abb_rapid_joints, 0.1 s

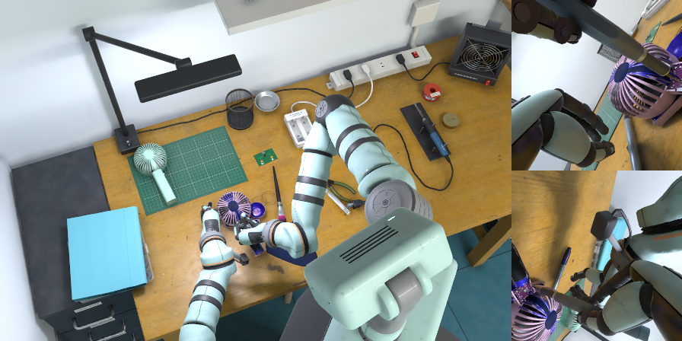R joints 60 60 -105 136 20 -107 77, 375 -228 127, 56 -60 -57, 66 74 -14, 2, tips 15 29 105, 13 50 106, 6 37 54. L joints 62 -2 -86 56 -4 -29 76, 478 -218 54, 42 -23 -88, -43 81 -41, 9, tips 12 -29 104, 17 -50 105, 4 -50 105. Torso joints 300. Camera 103 288 1460, 20 -44 -88, -91 -42 0
T_ROB_R: MoveAbsJ [59.6,59.7,-104.8,135.7,20.5,-107.4,76.6], vmax, fine, tool0;
T_ROB_R: g_MoveTo 2.2;
T_ROB_R: Set_thumb [15.1,28.7,104.9];
T_ROB_R: Set_index [13.2,49.5,105.9];
T_ROB_R: Set_middle [5.8,37.4,53.7];
T_ROB_L: MoveAbsJ [62.1,-1.9,-86.0,55.9,-3.6,-29.4,75.6], vmax, fine, tool0;
T_ROB_L: g_MoveTo 8.8;
T_ROB_L: Set_thumb [12.5,-28.6,104.3];
T_ROB_L: Set_index [17.4,-50.1,105.4];
T_ROB_L: Set_middle [3.6,-50.0,105.3];
Set_torso [299.7];

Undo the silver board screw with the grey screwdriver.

T_ROB_R: MoveAbsJ [59.4,59.0,-103.7,135.2,22.9,-108.8,76.4], vmax, fine, tool0;
T_ROB_R: g_MoveTo 0.0;
T_ROB_R: Set_thumb [16.0,35.8,102.8];
T_ROB_R: Set_index [14.9,41.6,103.6];
T_ROB_R: Set_middle [5.8,37.5,54.1];
T_ROB_L: g_MoveTo 8.4;
T_ROB_L: Set_thumb [12.4,-28.9,104.5];
T_ROB_L: Set_index [18.2,-49.8,105.9];
T_ROB_L: Set_middle [3.6,-50.4,105.6];
